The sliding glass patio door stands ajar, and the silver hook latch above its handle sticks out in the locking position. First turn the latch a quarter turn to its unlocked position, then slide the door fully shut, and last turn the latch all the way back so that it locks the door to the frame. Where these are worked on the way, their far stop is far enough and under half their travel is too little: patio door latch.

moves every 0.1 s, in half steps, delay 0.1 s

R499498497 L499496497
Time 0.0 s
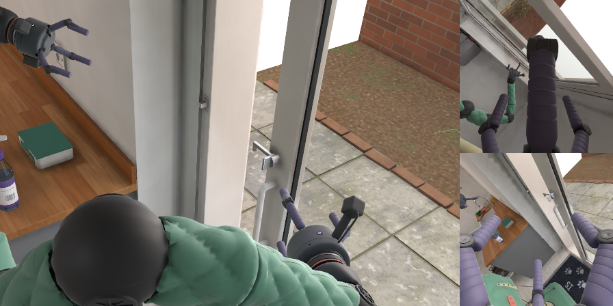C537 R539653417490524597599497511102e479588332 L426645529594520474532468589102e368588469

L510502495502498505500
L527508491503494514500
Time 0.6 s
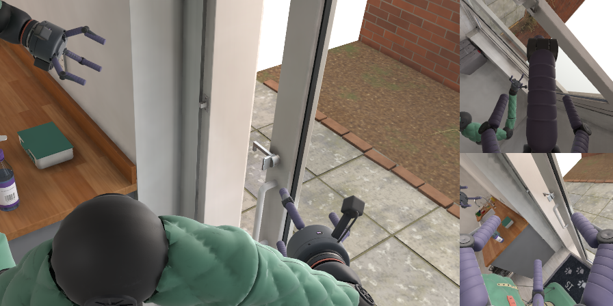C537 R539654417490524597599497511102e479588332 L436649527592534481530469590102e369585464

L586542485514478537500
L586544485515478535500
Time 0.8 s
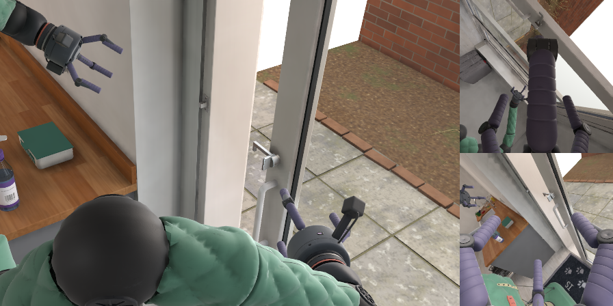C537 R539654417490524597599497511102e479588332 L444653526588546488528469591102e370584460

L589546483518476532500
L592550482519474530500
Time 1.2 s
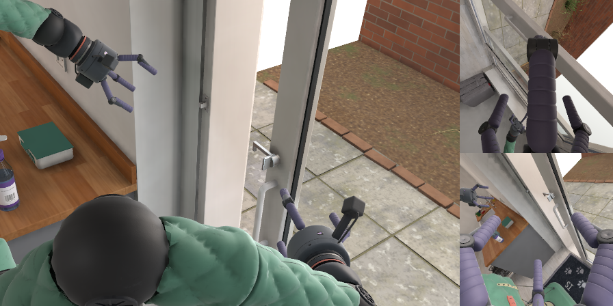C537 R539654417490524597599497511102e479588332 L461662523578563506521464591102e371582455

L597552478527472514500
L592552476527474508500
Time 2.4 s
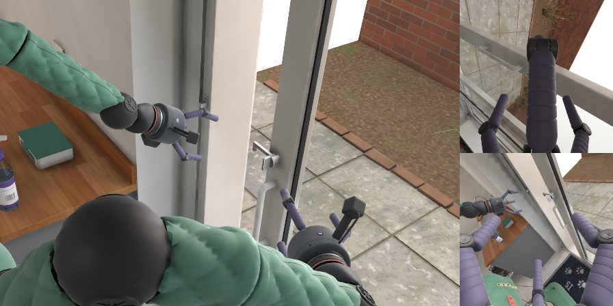C537 R539654417490524597599497511102e479588332 L496685515569552551494434575102e388598458

L572550471528496465500
L569550470526500463500
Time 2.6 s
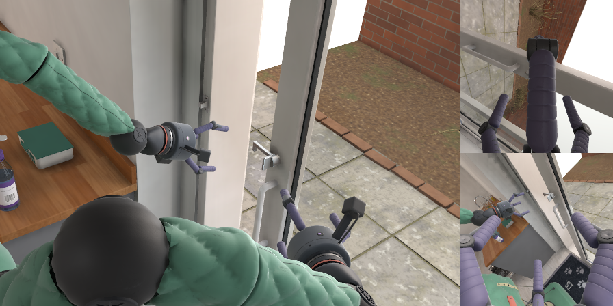C537 R539654417490524597599497511102e479588332 L503690512572540557486429569102e395604460

L562548469526500463500
L555546471524502462500
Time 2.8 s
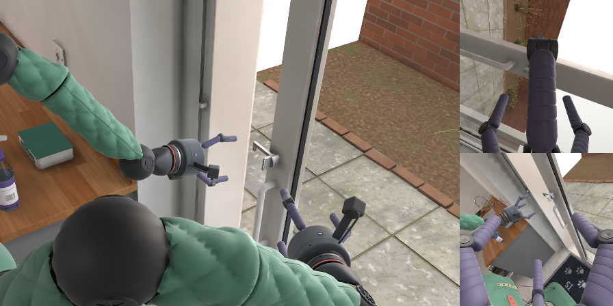C537 R539654417490524597599497511102e479588332 L510694510576527559478426563102e403611461

L546540472521502465500
L536534477517502470500
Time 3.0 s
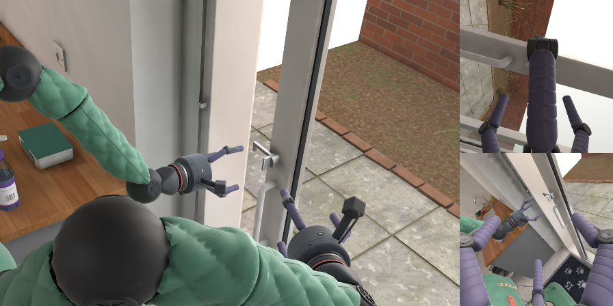C537 R539654417490524597599497511102e479588332 L515698507578514561469424558102e411619463

L524524481513502477500e555562513
Le534532512
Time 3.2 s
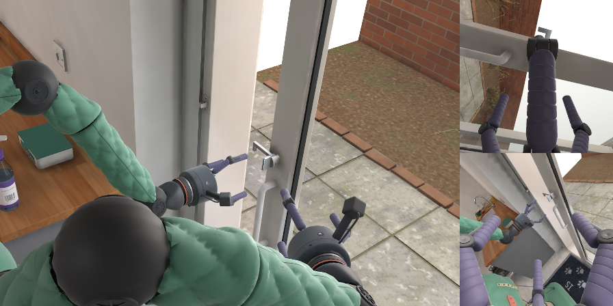C537 R539654417490524597599497511102e479588332 L519702505579504561463425554102e417627464

L501502496
L497496501
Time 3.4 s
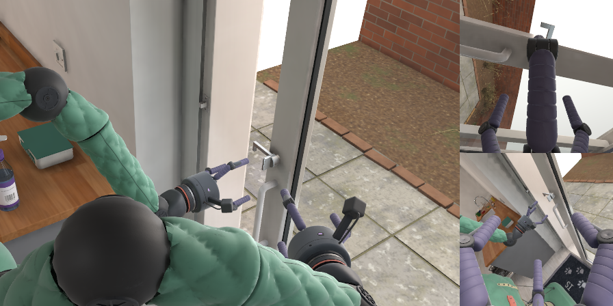C537 R539654417490524597599497511102e479587332 L520703504580500560460425553102e421630465

hold
hold
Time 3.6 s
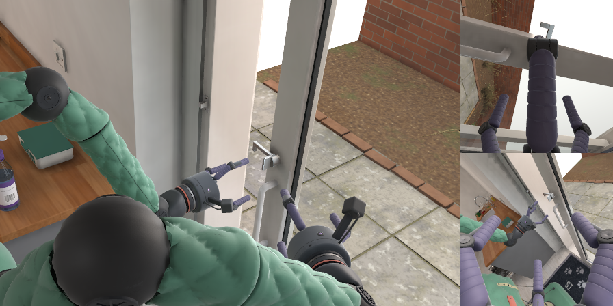C537 R539654417490524597599497511102e479587332 L520703504580500560460425553102e421631465

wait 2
L496496501
L494494500
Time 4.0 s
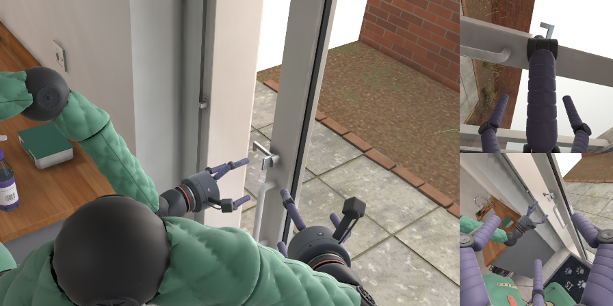C537 R539654417490524597599497511102e479587332 L520703504580500560460425553102e421631465

hold
hold
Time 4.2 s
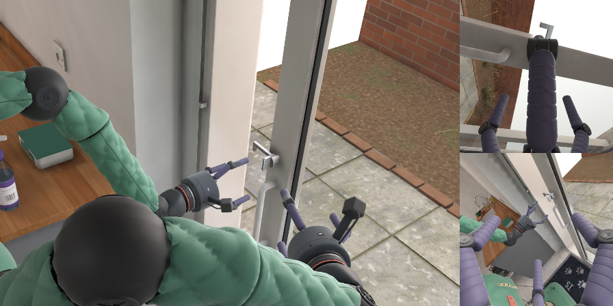C537 R539654417490524597599497511102e479587332 L519702504580500560460425553102e421630465

hold
L513498511509500505476
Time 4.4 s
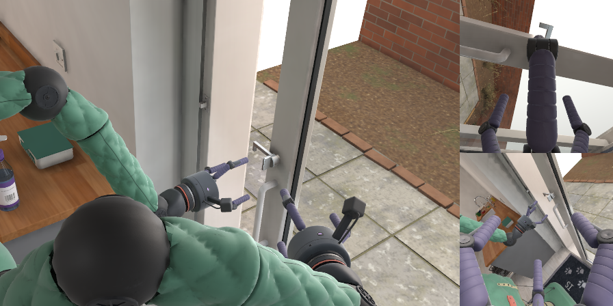C537 R539654417490524597599497512102e479587332 L519702504580500560460425553102e421630465

L530498522515500512460
L545498533524500517460
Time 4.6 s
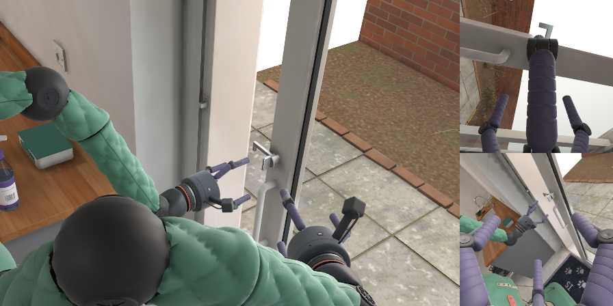C537 R539654417490524597599497511102e479587332 L521702505580500560462423551102e421630465

L551498536523500519460
L548498537519500513460
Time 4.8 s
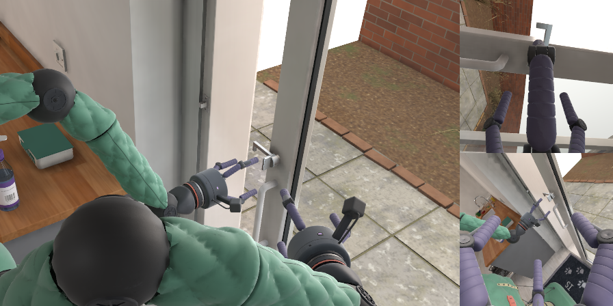C537 R539654417490524597599497511102e479587332 L526703508580500560466417545083e424632466

L543494533508500507469
L533496527
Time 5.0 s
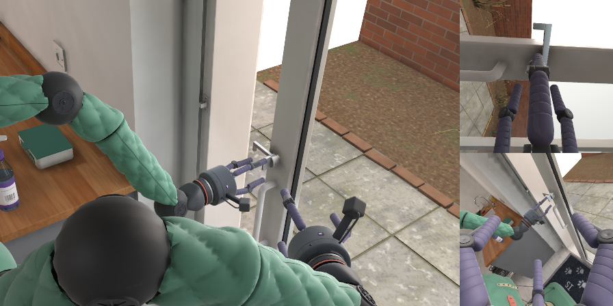C537 R539654417490524597599497511102e479587332 L530703512580500560469414540046e427634467

L524494522500500500500
hold
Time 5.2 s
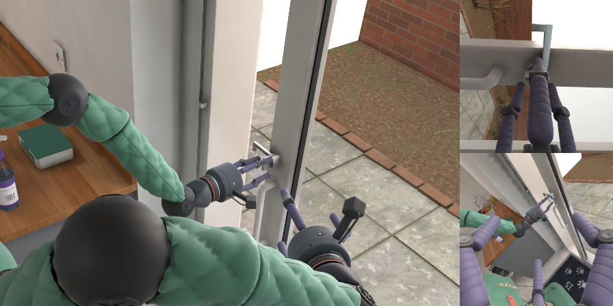C537 R539654417490524597599497511102e479587332 L534703514580500560470413540043e429635468

L504496506
hold
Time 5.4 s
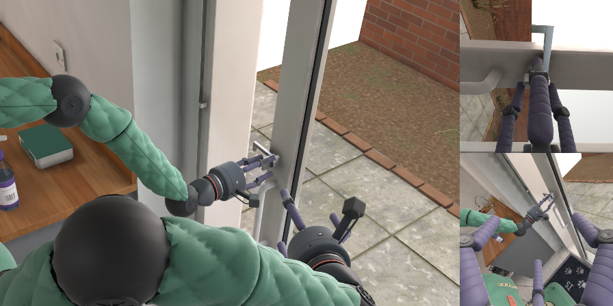C537 R539654417490524597599497511102e479587332 L535703515580500561470413540043e430636469

L498496499500500500460
L496496499500500500460
L496496499500500500460
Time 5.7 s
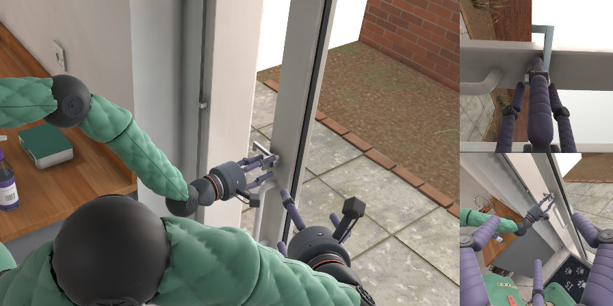C537 R539654417490524597599497511102e479587332 L535703515580500561470413540043e430636469

hold
L496498501500500500462
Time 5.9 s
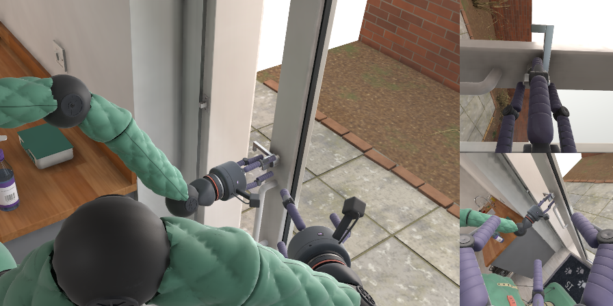C537 R539654417490524597599497511102e479587332 L535702515580500561470413540038e430636469

hold
hold
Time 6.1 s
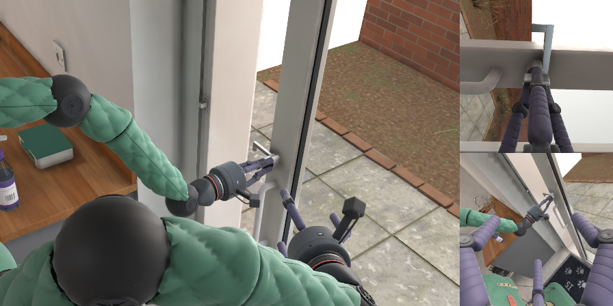C537 R539654417490524597599497511102e479587332 L535702515580500560470413540015e430636469

hold
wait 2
L496498501515500512500
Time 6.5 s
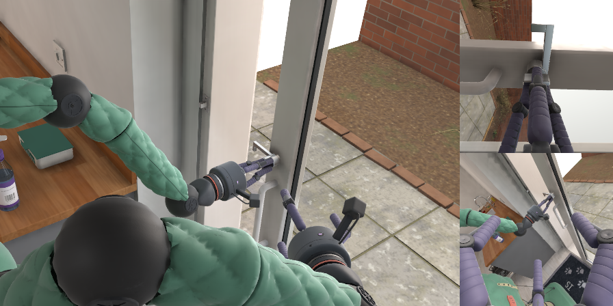C537 R539654417490524597599497511102e479587332 L535702515580500560470413540015e430636469

L496498501533500525500
L496500501556500544500
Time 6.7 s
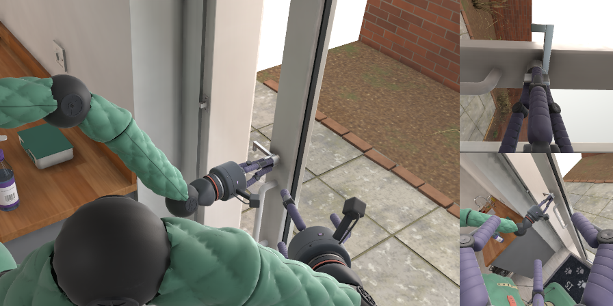C537 R539654417490524597599497511102e479587332 L535702515580500560471412538015e430636469

L495500502572500558500
L495500502588500568500
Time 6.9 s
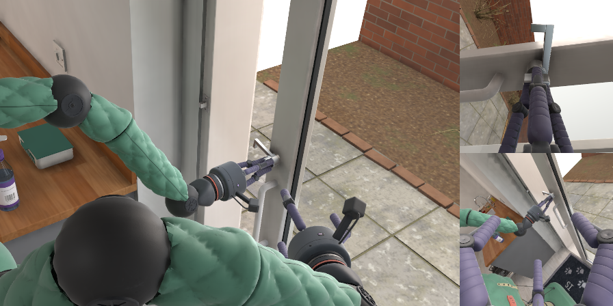C537 R539654417490524597599497511102e479587332 L535703515580500560482404523015e430636469

L495500502596500575500
L494500504598500576500
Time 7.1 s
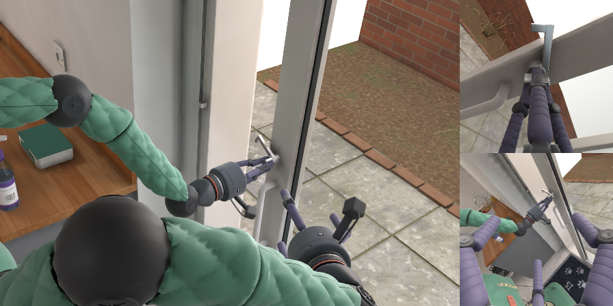C537 R539654417490524597599497511102e479587332 L535703515580500560502400497015e430636469

L494498504596500575500
L494498504583500564500
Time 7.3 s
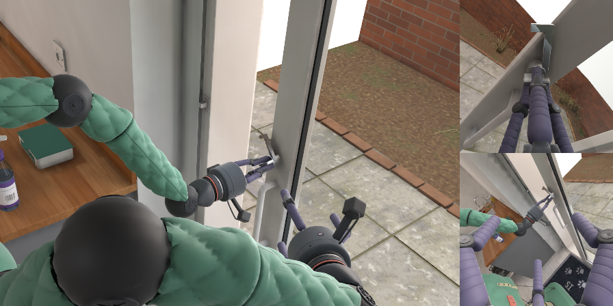C537 R539654417490524597599497511102e479587332 L535703515580500560525409467015e430636469

L494498504568500552500
L495496502546500536500
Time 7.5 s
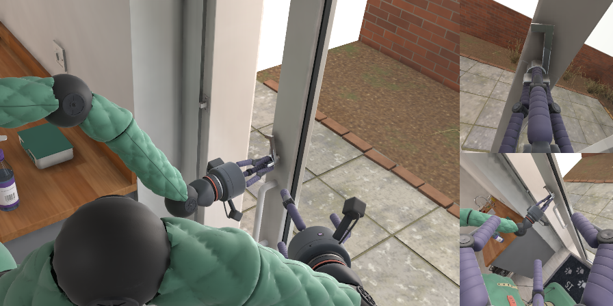C537 R539654417490524597599497511102e479587332 L535703515580500560542429444015e430636470

L495496502530500524531
hold
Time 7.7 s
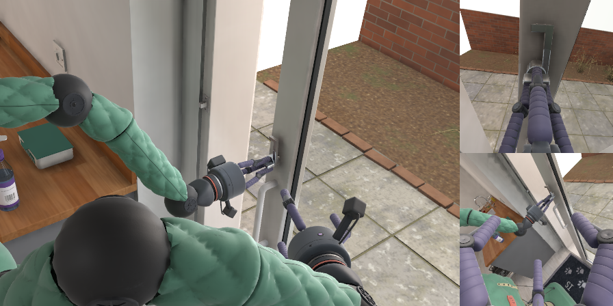C537 R539654417490524597599497511102e479587332 L535703515580500560550445433015e430636470

hold
hold
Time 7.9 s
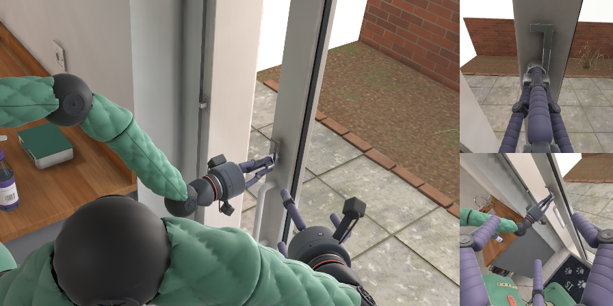C537 R539654417490524597599497511102e479587332 L535703515580500560553451430015e430636470

hold
hold
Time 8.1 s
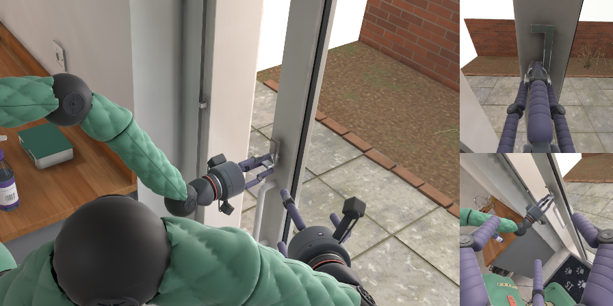C537 R539654417490524597599497512102e479587332 L534703516580500560553452430039e430636470

hold
hold
hold
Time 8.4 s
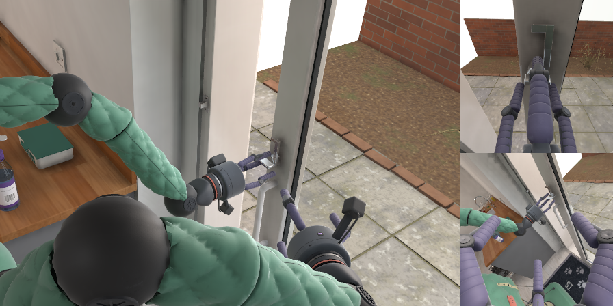C537 R539654417490524597599497511102e479587332 L534703516580500560553452430046e430636470

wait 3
L480496484500500500503
L462500471502500501506
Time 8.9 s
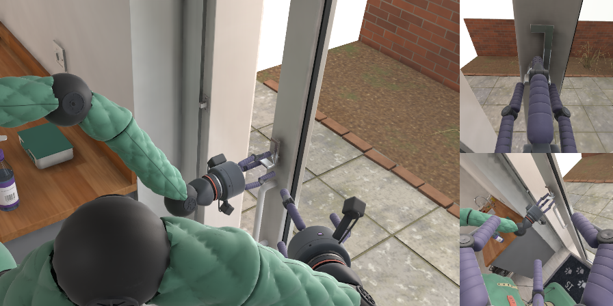C537 R539654417490524597599497511102e479587332 L534703516580500560553452430046e430636470

L450510461503500503500
L452524461505500510507
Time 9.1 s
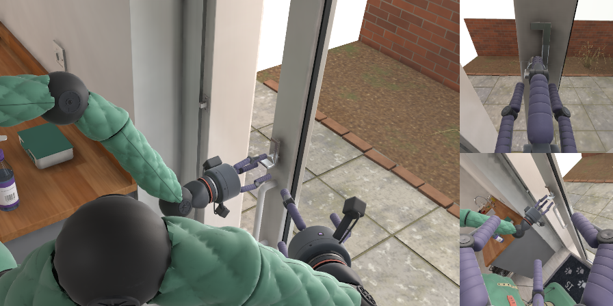C537 R539654417489524597599497512102e479587332 L531704513580500560553453430046e429635469

L469546469509502522500
L484566479514504533500
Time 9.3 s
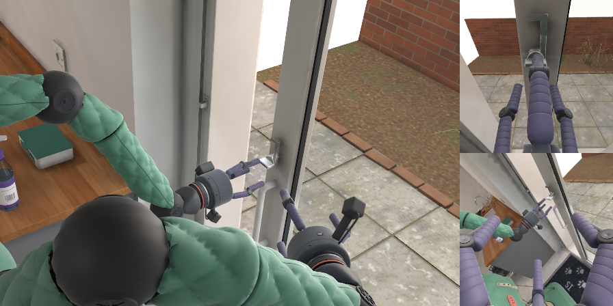C537 R539653417490524597599497512102e479587332 L527706509580502560555456429053e427634468

L497580486516506538500
L500586489515506540500
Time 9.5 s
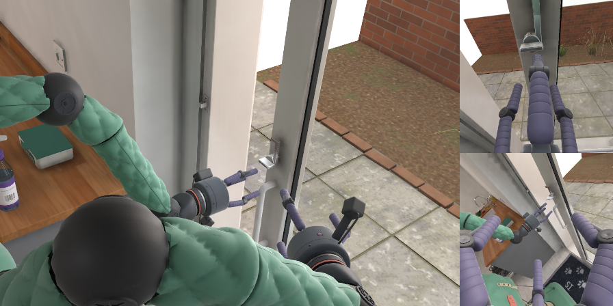C537 R539654417490524597599497511102e479587332 L526713507580508559558466426053e427635468

L502586490515506542500
L502586490515506542503
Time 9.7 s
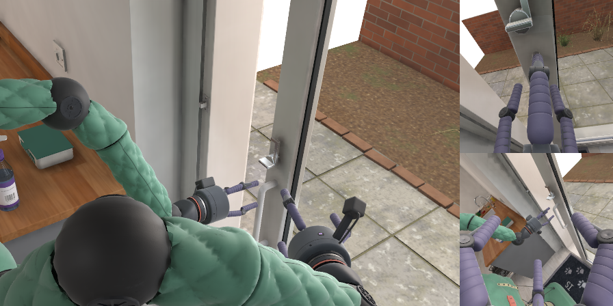C537 R539654417490524597599497511102e479587332 L526721507580515558560477424053e429638469

L509576499514506539500
L520562509514504533500
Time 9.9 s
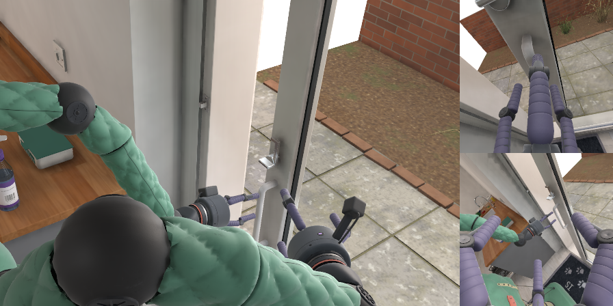C537 R539654417490524597599497511102e479587332 L527729506578523558561489422053e431641470

L535540526508502520500
L545520533503502510497
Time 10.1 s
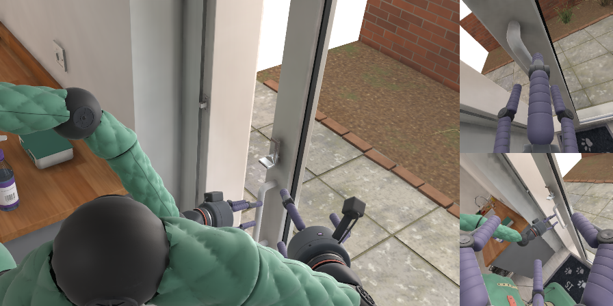C537 R539654417490524597599497511102e479587332 L529735507577527558561498421056e434644470

L545504535
L535498528
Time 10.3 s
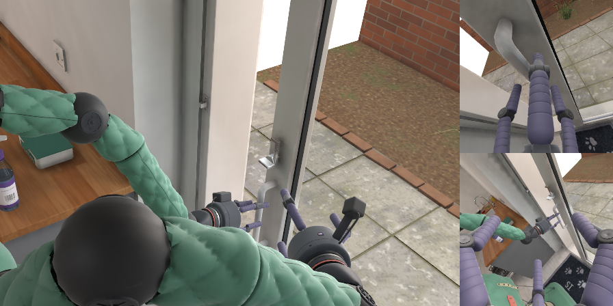C537 R539654417490524597599497511102e479587332 L534737510576529558560500420056e437646471

L517496517
hold
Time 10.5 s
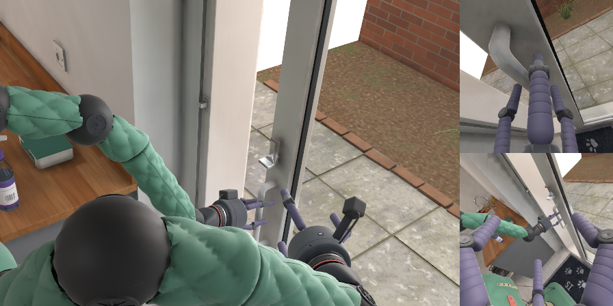C537 R539654417490524597599497511102e479587332 L537737513576529558560500420053e439648472

hold
L498496499500500500460
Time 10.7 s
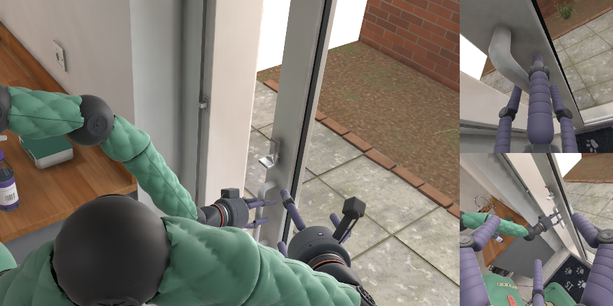C537 R539654417490524597599497511102e479587332 L537737513576529558560500420053e439648472

L498496499500500500460
L498496499500500500460e499508496
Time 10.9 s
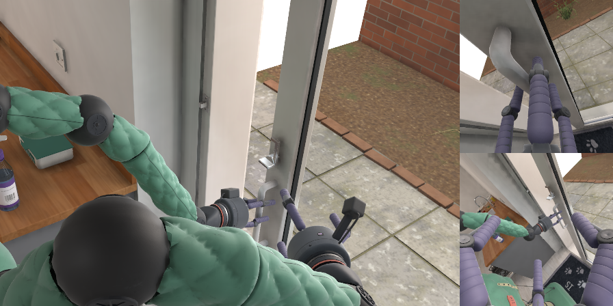C537 R539654417490524597599497511102e479587332 L538737513576529558560500420038e439648472

L496496501500500500471
L496496501
